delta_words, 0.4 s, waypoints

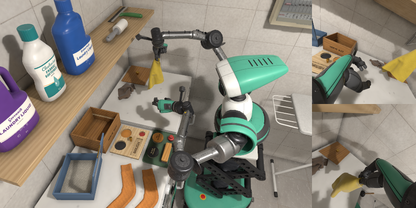R 8 688 1098, -1 100 0, 20 0 98, 0, tips 15 38 126, 24 49 125, 7 49 127, -10 43 56, -22 42 51. L 31 848 902, -14 49 86, 99 0 16, 39, tips 15 -20 124, 24 -74 126, 6 -74 125, -10 -40 66, -21 -39 60. Base. Camera 1043, 0 70 71, 100 0 0

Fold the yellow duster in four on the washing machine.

R right 1 up 1t502520493i498492497m499492496r500500500l501499501 L down 1 away 1 close 1t500500500i500500500m500500500r500500501l500500498 B500500500
